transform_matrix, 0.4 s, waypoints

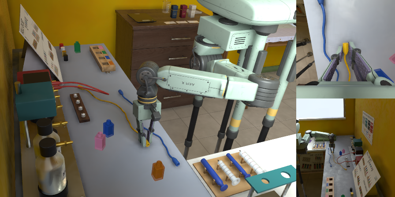R 594 192 20, 1 14 -99, 100 -5 0, 15. Base. Camera 985 868 674, -42 -74 -53, -89 44 9
matrix: 0.046 0.999 0.011 0.594 0.989 -0.047 0.141 0.192 0.141 0.004 -0.990 0.020; gripper: 0.015
base: 0.000 0.000 0.000

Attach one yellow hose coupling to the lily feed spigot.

matrix: 0.401 0.881 0.250 0.592 0.860 -0.456 0.229 0.211 0.316 0.123 -0.941 0.082; gripper: 0.000
